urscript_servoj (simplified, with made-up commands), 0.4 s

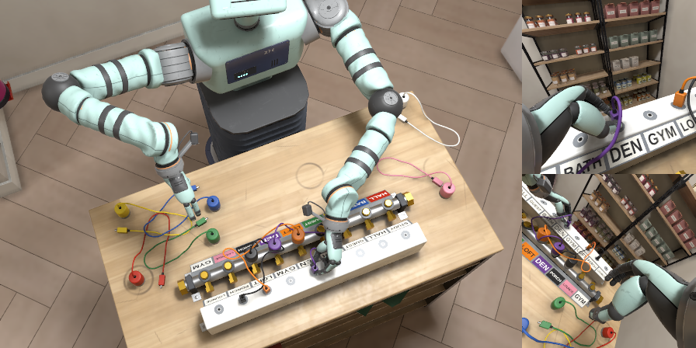R joints 148 100 -121 123 -110 79 -154, 440 -310 278, 0 0 -100, 100 0 0, 54, tips 12 6 105, 20 72 106, 5 73 105. L joints 85 26 -66 66 61 -46 96, 675 -70 129, 16 -61 -78, -99 -6 -15, 3, tips 16 -28 104, 13 -50 105, 6 -38 53. Torso joints 256. Base. Camera 970 -275 1572, -38 11 -92, 37 93 -4
right: servoj([2.5887, 1.7521, -2.1159, 2.1381, -1.9257, 1.3748, -2.6830])
right: rq_move(86)
right: set_thumb([0.012, 0.006, 0.105])
right: set_index([0.020, 0.072, 0.106])
right: set_middle([0.005, 0.073, 0.105])
left: servoj([1.4824, 0.4599, -1.1522, 1.1539, 1.0612, -0.8100, 1.6827])
left: rq_move(245)
left: set_thumb([0.016, -0.028, 0.104])
left: set_index([0.013, -0.050, 0.105])
left: set_middle([0.006, -0.038, 0.053])
set_torso([0.256])
set_base([0.000, 0.000, 0.0000])

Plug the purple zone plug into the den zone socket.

right: servoj([2.5903, 1.7473, -2.1141, 2.1350, -1.9234, 1.3767, -2.6829])
right: rq_move(84)
right: set_thumb([0.012, 0.005, 0.105])
left: servoj([1.5761, 0.4104, -1.2326, 1.0762, 1.1605, -0.9526, 1.6348])
left: rq_move(255)
left: set_thumb([0.013, -0.045, 0.097])
left: set_index([0.016, -0.031, 0.096])
set_torso([0.255])
set_base([0.000, 0.000, 0.0001])
